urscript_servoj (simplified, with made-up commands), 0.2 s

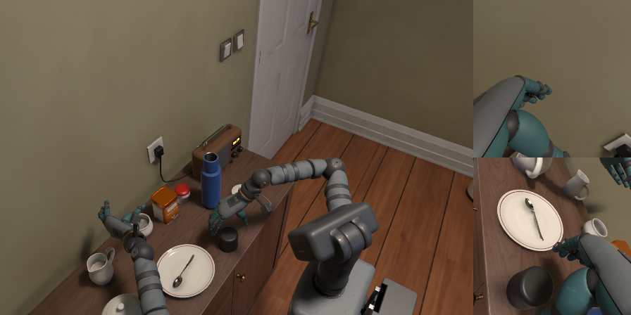R joints 109 64 -101 115 99 -55 0, 426 -146 107, 0 0 -100, 64 77 0, 96, tips 15 -12 123, 21 106 124, 4 106 125, -13 107 122, -28 102 104. L joints 87 29 -83 68 38 -22 130, 709 40 220, 48 -84 -24, -87 -50 0, 96, tips 15 12 123, 21 -106 124, 4 -106 125, -13 -107 122, -27 -101 104. Torso joints 663. Camera 39 518 1145, 36 -64 -68, -85 -52 4
right: servoj([1.8951, 1.1228, -1.7630, 2.0155, 1.7338, -0.9549, 0.0060])
right: rq_move(0)
right: set_thumb([0.015, -0.012, 0.123])
right: set_index([0.021, 0.106, 0.124])
right: set_middle([0.004, 0.106, 0.125])
right: set_ring([-0.013, 0.107, 0.122])
right: set_little([-0.028, 0.102, 0.104])
left: servoj([1.5130, 0.5051, -1.4573, 1.1808, 0.6548, -0.3769, 2.2737])
left: rq_move(0)
left: set_thumb([0.015, 0.012, 0.123])
left: set_index([0.021, -0.106, 0.124])
left: set_middle([0.004, -0.106, 0.125])
left: set_ring([-0.013, -0.107, 0.122])
left: set_little([-0.027, -0.101, 0.104])
set_torso([0.663])

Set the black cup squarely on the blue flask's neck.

right: servoj([1.8467, 1.1305, -1.7827, 2.0313, 1.6822, -0.9064, 0.0133])
right: set_thumb([0.015, -0.010, 0.124])
right: set_index([0.021, 0.104, 0.125])
right: set_middle([0.004, 0.103, 0.125])
right: set_ring([-0.013, 0.104, 0.122])
right: set_little([-0.028, 0.103, 0.104])
left: set_index([0.021, -0.105, 0.124])
left: set_middle([0.004, -0.107, 0.125])
left: set_little([-0.028, -0.104, 0.102])
